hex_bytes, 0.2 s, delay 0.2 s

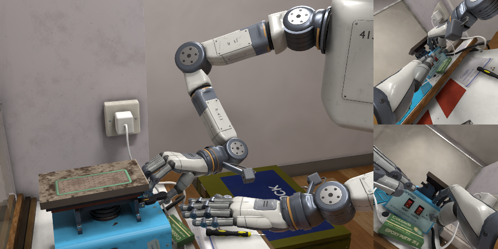R -71 444 719, -67 64 -38, -55 -77 -33, 26, tips 14 26 124, 21 66 125, 4 68 125, -13 64 122, -27 65 109. L 80 492 641, -45 88 13, 85 47 -22, 30, tips 55 -104 74, 27 -145 95, 4 -154 102, -17 -145 97, -40 -124 84. Camera 524, 0 36 93, 100 0 0

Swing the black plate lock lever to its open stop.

8047EC817800800800E2C8008008008008008008008008008008008008008008007F9757852800800800AEE800800800800800800800800800800800800800800800
